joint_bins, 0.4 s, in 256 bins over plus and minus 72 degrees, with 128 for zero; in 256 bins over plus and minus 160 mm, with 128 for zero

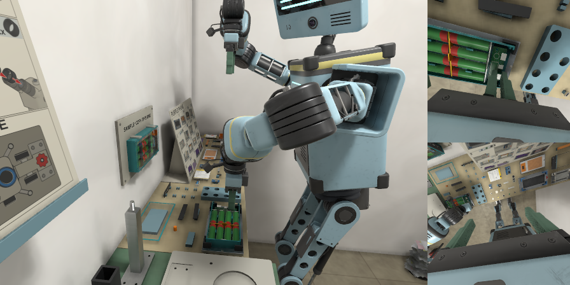R joints 122 5 -67 84 110 -115 88, 365 21 446, 0 0 -100, 0 -100 0, 110. L joints 105 60 -124 128 71 -65 -105, 320 274 34, 1 0 -100, 5 -100 0, 9. Torso joints 503. Base. Camera 299 942 458, 12 -94 -31, -99 -14 3

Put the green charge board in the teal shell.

128 128 128 128 128 128 128 255 128 128 128 128 128 128 128 55 128 128 128 128
